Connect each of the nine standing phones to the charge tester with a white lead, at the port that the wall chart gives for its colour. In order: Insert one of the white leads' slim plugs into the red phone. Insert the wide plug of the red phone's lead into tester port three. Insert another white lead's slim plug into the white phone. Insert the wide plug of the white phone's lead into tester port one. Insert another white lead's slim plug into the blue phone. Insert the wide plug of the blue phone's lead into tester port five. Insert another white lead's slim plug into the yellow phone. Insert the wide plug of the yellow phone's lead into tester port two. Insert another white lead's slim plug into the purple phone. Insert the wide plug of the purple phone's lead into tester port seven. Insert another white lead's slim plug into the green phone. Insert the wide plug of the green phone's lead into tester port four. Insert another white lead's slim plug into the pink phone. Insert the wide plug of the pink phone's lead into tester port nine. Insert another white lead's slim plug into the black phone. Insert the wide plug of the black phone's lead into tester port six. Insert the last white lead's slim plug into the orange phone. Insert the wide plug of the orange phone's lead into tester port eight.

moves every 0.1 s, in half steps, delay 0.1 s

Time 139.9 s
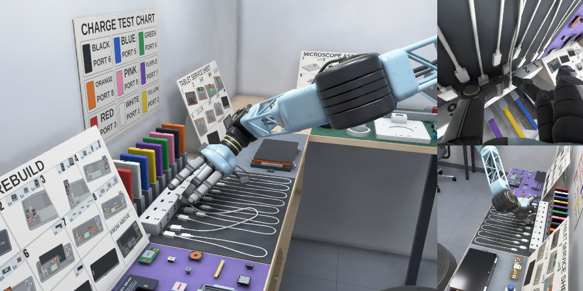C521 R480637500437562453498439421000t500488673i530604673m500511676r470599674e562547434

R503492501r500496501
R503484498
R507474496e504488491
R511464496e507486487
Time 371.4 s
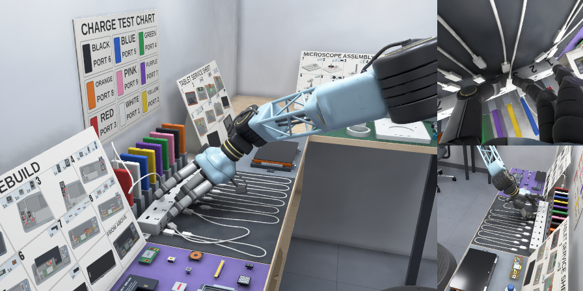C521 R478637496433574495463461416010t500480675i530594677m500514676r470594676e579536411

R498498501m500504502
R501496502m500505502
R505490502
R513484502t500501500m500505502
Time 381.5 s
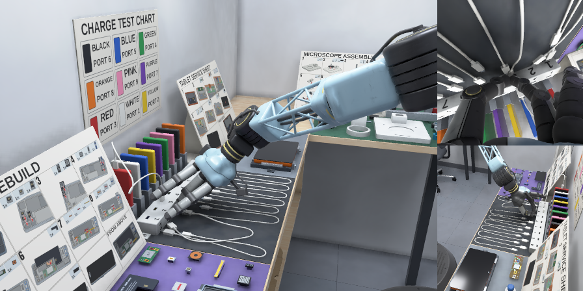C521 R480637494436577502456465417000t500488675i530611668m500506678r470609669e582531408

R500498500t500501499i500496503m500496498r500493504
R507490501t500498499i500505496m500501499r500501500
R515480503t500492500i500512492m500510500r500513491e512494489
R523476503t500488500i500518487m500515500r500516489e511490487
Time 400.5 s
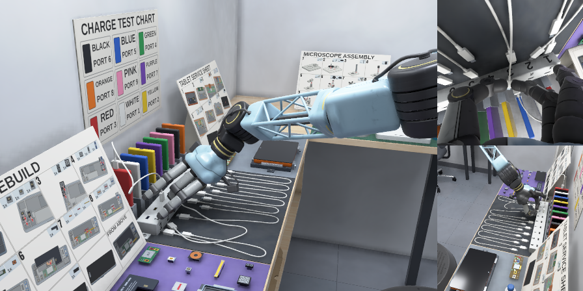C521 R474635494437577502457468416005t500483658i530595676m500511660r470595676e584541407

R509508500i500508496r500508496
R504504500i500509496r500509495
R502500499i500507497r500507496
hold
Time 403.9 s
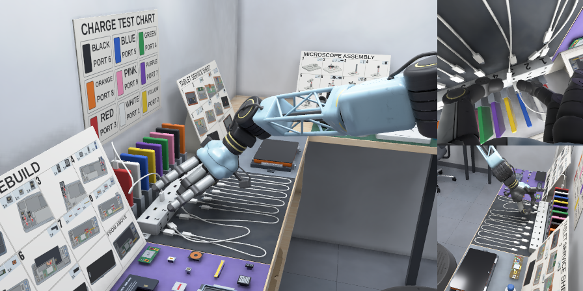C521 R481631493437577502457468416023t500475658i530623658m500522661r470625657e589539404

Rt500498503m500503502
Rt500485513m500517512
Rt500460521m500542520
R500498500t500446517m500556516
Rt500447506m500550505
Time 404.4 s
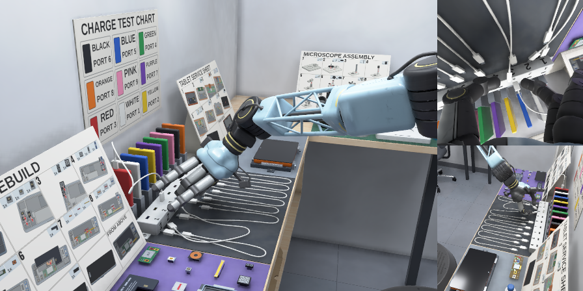C521 R481631493437577502457468416053t500463670i530623658m500539673r470625657e589539404

hold
Rt500480496m500514497
hold
hold
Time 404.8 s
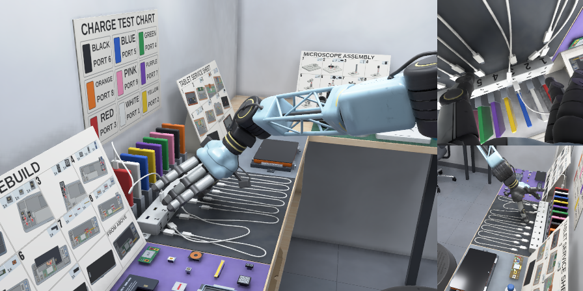C521 R481631493437577503457468416152t500411677i530623658m500588678r470625657e589539404

R501500502498498501500t500503500m500495500
Rt500507500m500491500
R502500503498500501500t500510500m500489500
R501498502498500501500t500511500m500490500
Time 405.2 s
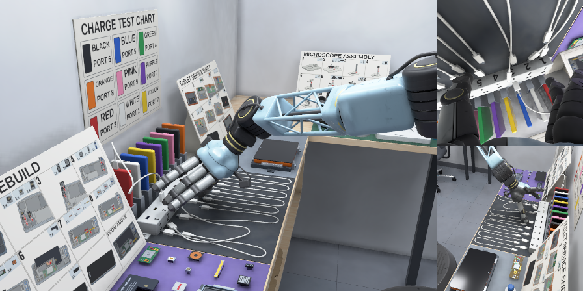C521 R481631494436577501458467415151t500411676i530623658m500585678r470625657e588539404

R501498502498498501500t500510500m500490500
R501498502498498501500t500508500m500489500
R504500502t500506500m500489500
R504500502498500501500t500506499m500489500
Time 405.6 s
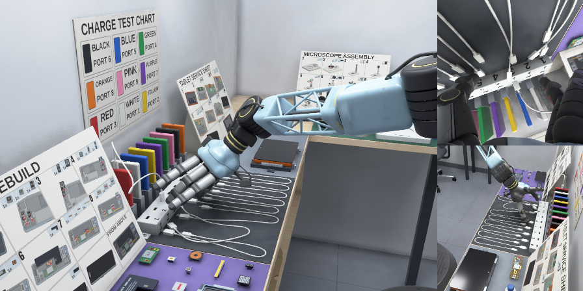C521 R481631494436577500459466415126t500423677i530623658m500573678r470625657e588539404

R501500502498498501500t500506499m500489500
R501498502498498501500t500507499m500488500
R501498502t500508500m500488500
R503498501497500502500t500509500m500488500
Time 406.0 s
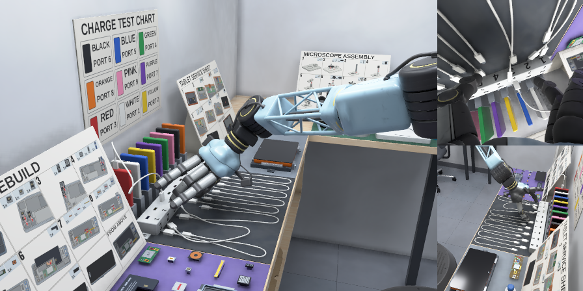C521 R482631494435576499460465416106t500430676i530623658m500559678r470625657e588540405

Rt500509500m500489500
R502500503498498501500t500509500m500489500
Rt500509500m500488500
R502498503498498501500t500510500m500488500
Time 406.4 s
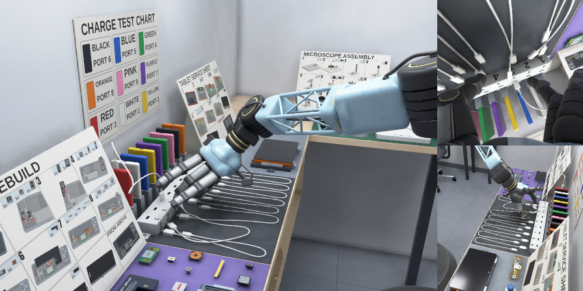C521 R482630494435576497461463416083t500439676i530623658m500546678r470625657e587540405

Rt500510500m500488500
R503498501498500501500t500510500m500488500
R503500501498500501500t500510500m500488500
R501500502498498504500t500511500m500488500
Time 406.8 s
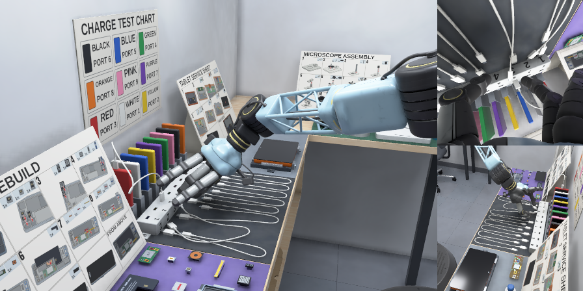C521 R483630495434575496461462416059t500450676i530623658m500531678r470625657e586540406

R502498503t500512500m500494500
Rt500512500m500495500
R501498502498500501500t500512500m500497500
R501500502t500512500
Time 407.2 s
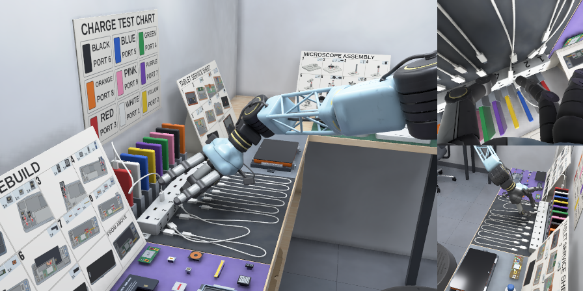C521 R483630495433574495463460416036t500462676i530623658m500521678r470625657e586540406

R501500502498498501500t500513500
Rt500503499i500501499m500495498r500499501
Rt500509497i500498501m500484494r500495505
Rt500502500i500502498m500501500r500500501
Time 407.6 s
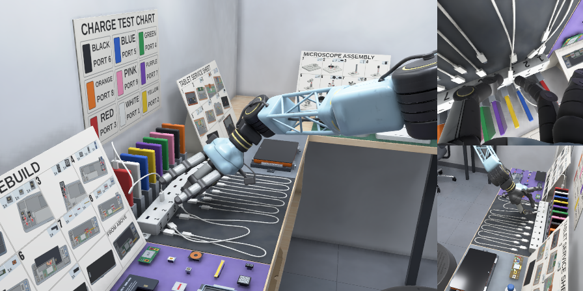C521 R483630495433574493464459416021t500474676i530623658m500518678r470625657e586541406

Rt500501500m500501501
R501502502497498502500t500507498i500502498m500496498r500499501
R504504502491496505500t500502500i500505496m500505501r500501499
R505504504490494506500t500502501e486516515
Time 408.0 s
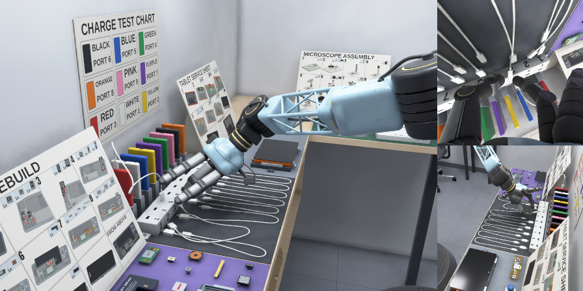C521 R483630495432573492464458416013t500477675i530621660m500514677r470623659e585541407

R503504505490492506500i500505496m500508503
R503506505491492508500i500504497r500502498
R503506505491494508500i500502498
R505506504490494506500
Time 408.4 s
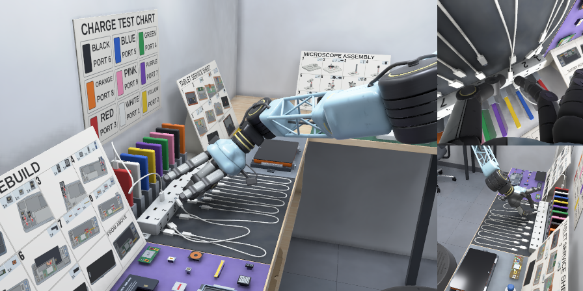C521 R484631496430569484471451418017t500479676i530624657m500519678r470623659e582544410

R504504502488492507500r500503497
R503504505488492507500
R503506505491494508500
R505506504491494508500
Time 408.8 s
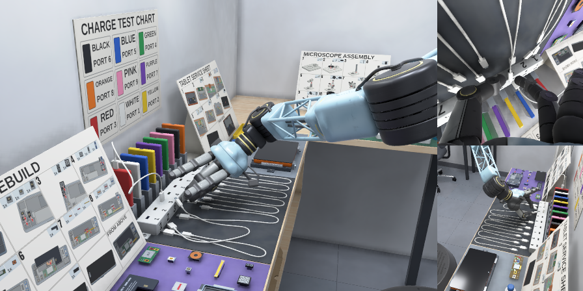C521 R485632497427564475477443421017t500479676i530623659m500519678r470622659e578546415

R505506504490494506500e484516521
hold
R501500502498498501500
R500498500
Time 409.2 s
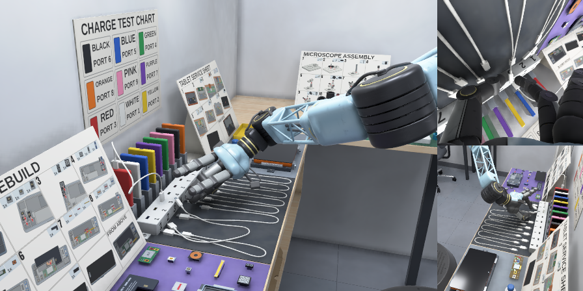C521 R485633497426559469482438424017t500479676i530623659m500519678r470622659e575549418

hold
hold
hold
R494500497511498491500t500499500m500501500
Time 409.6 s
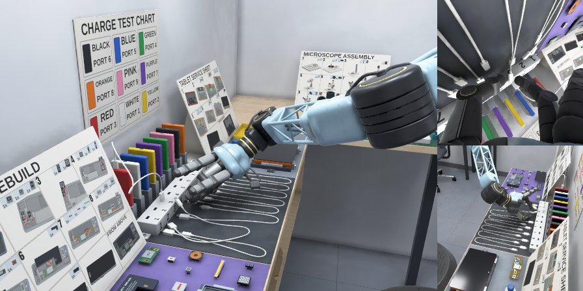C521 R485633497426559469483438424017t500479676i530623659m500519678r470622659e575549419

R485500494521496484500
R483498491525496479500
R483496491527498478500t500499500e527494471
R485496490528498477500
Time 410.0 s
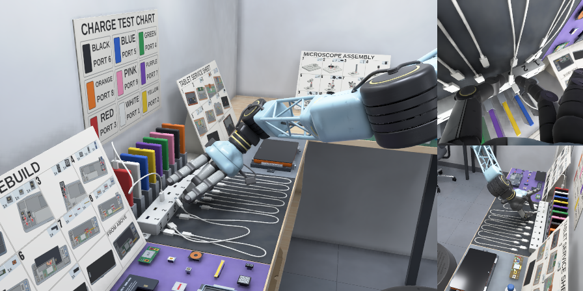C521 R483633496434571476478451415018t500478676i530623659m500520678r470622659e577548416

R485498490527498478500
R483506494515498487500
R484516495
R489518497
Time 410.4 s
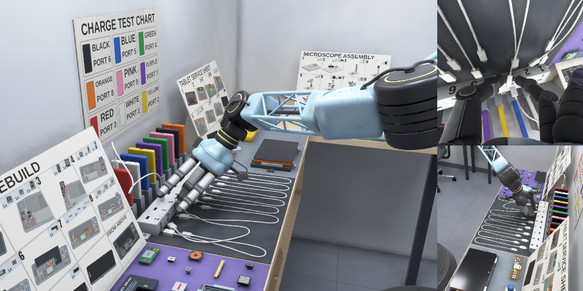C521 R479634495444582486475467409019t500478676i530623659m500520678r470622659e581547412

R492512498
R495508498
hold
R500502500
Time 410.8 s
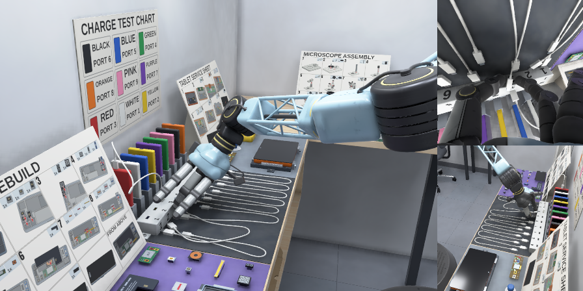C521 R478637494444582486475467409019t500478676i530623659m500520678r470622659e580548413

hold
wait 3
Rt500504500i500502498m500496500r500503497
Rt500506500m500495500
R501498502m500495500
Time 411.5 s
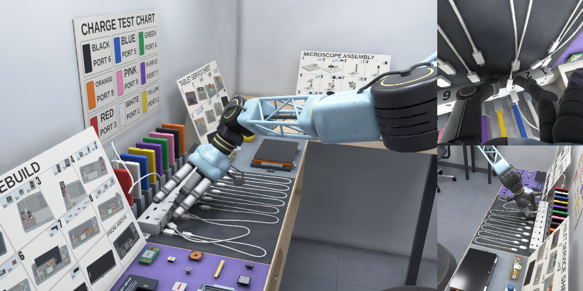C521 R478637494444582486475467409016t500479676i530622659m500519678r470622660e580548413

Rt500506500m500494500r500503497
Rt500501499m500498499
Rt500509496i500501499m500485493r500501499
Rt500518491i500497502m500472485r500498501
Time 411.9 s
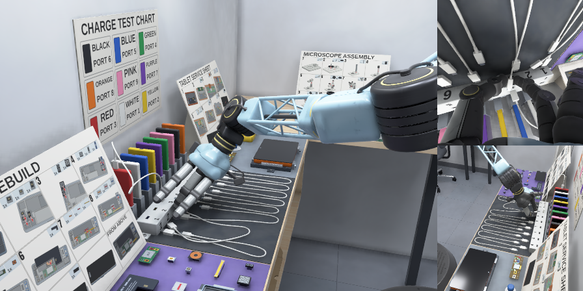C521 R478637494444582486475467409010t500483676i530622660m500516679r470621660e580548413

Rt500525487i500494505m500464479r500495504
Ri500492506m500466481r500493505
Ri500494504m500466481r500495504
Ri500496503r500497502
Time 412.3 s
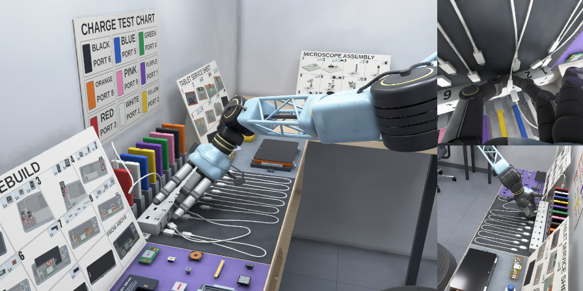C521 R478637494444582486475467409005t500485675i530612667m500513677r470611668e580548413

Rt500523489i500499501r500499500
hold
hold
hold
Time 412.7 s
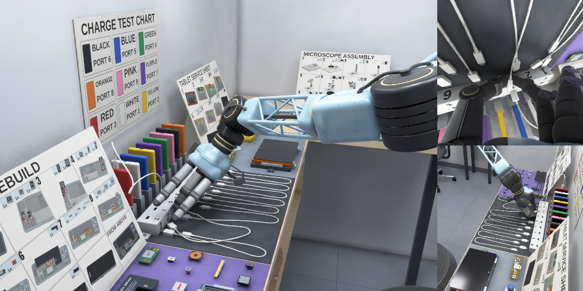C521 R478637494444582486475467409005t500485675i530608670m500513677r470604673e580548413

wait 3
R502496499e503506498
R502492499
R503484498
R507474496
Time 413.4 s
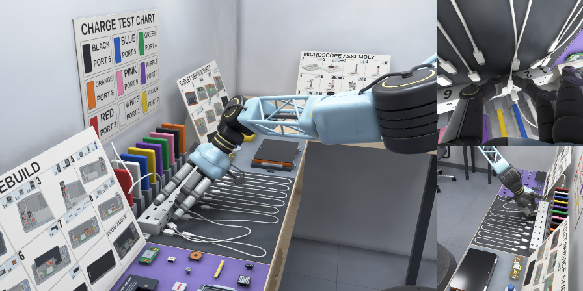C521 R478636494444582486475467409005t500485675i530609670m500513677r470603674e581549412

R511464491i500499500r500505497
R514458488e516476479
R511464491
R505482497i500495503
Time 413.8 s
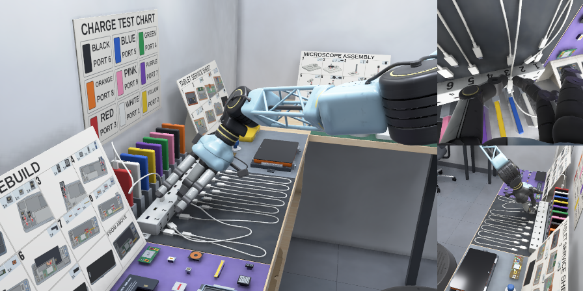C521 R480629492444581486475467409005t500485675i530607671m500513677r470605672e583544410

Ri500493504
hold
hold
Ri500497501
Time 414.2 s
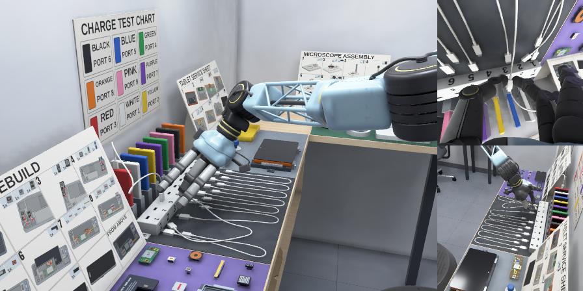C521 R481626492444582486475467409005t500485675i530601674m500513677r470607671e583543409

hold
Ri500497501
Ri500496501
R499494498501502493500
R501480497499502478500
R500470496496500468500
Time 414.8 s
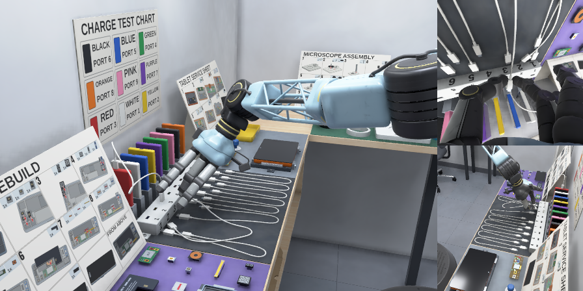C521 R481626491447584486473468409005t500485675i530595676m500513677r470607671e583542409

R499466498496500465500e464452530
R499468498497500463500e467464530
R498468497497502463500
R498468497495502464500
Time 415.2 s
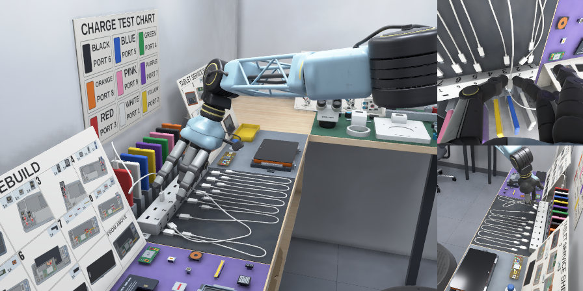C521 R481619491470594484465474410005t500485675i530595676m500513677r470607671e576532414

R499468498495500464500
R499468498495500464500
R498468497495502464500
R498470497495502464500e461488552
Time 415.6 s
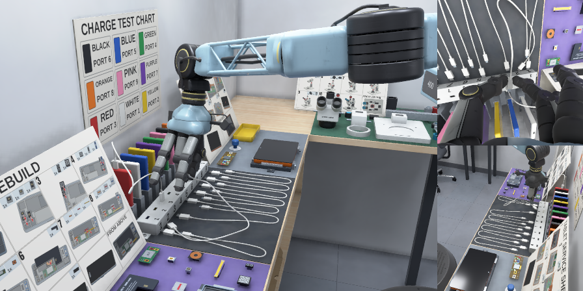C521 R482613490495598482459481411005t500485675i530595676m500513677r470607671e568525423

R498470497495500464500e462496554
R498470497495500464500
R501470497495502464500e459482565
R501472497495502464500e460474568
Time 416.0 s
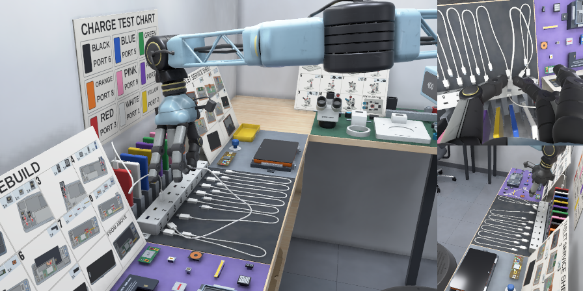C521 R482606489520596480455491411005t500485675i530595676m500513677r470607671e561523433

R499470498495502464500e460470575
R499476498496500472500e466474565
R500488500497500486500
hold
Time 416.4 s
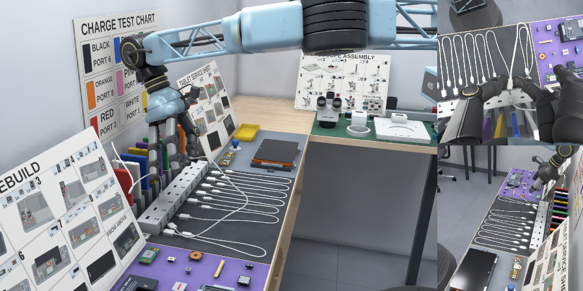C521 R483601489541588478453499412005t500485675i530595676m500513677r470607671e553518447

R499498498
hold
hold
hold
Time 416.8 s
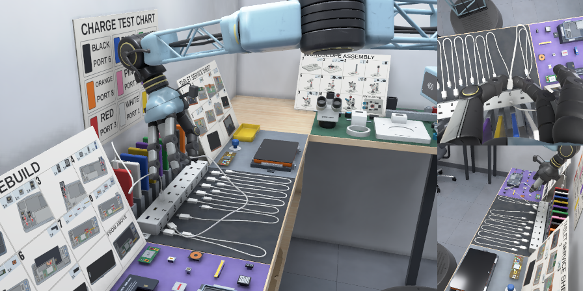C521 R482601488542588477453499412005t500485675i530595676m500513677r470607671e552517448

hold
hold
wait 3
R508506518501502513500e513478479
R515514535504502528500e522450465
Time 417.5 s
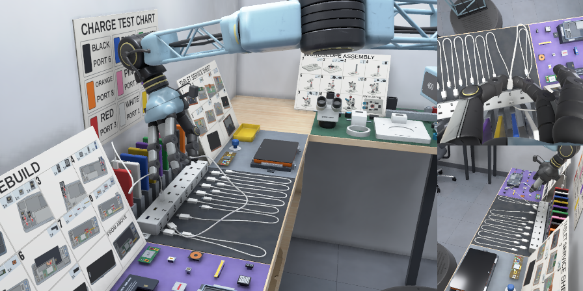C521 R482601489541588477453499412005t500485675i530595676m500513677r470607671e552517449

R521516541505502534500
R519522538507502533500
R514530529509502532500
R508536518512500533500
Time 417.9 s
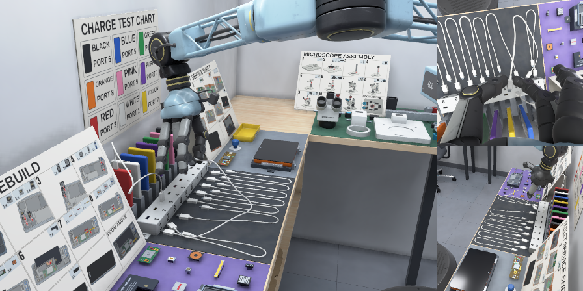C521 R486606497518596479452490413005t500485675i530595676m500513677r470607671e557509440

R505540513511500533500
R504542511511498533500
R501542511510498534500
R498544504509496532500
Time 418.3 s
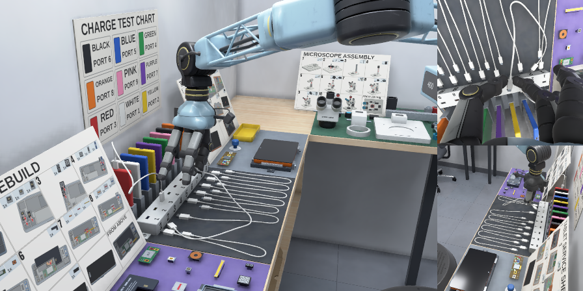C521 R486615500495599486455485412005t500485675i530595676m500513677r470607671e564510431

R492546498509494532500e527530459
R485548494511492531500
R483546491510492529500
R482544489508492526500
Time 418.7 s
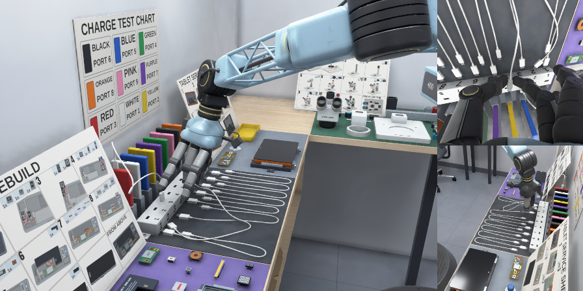C521 R483624499474596491463481409005t500485675i530595676m500513677r470607671e569515423

R481542483505496520500
R478538478503498514500
R485524486502498508500
hold
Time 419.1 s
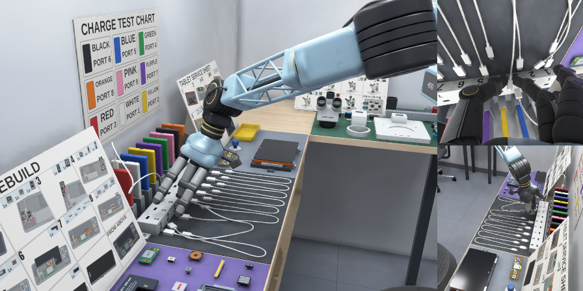C521 R479633496463592493468480407005t500485675i530595676m500513677r470607671e572521419

hold
hold
hold
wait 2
R502508496511502503500e524524473
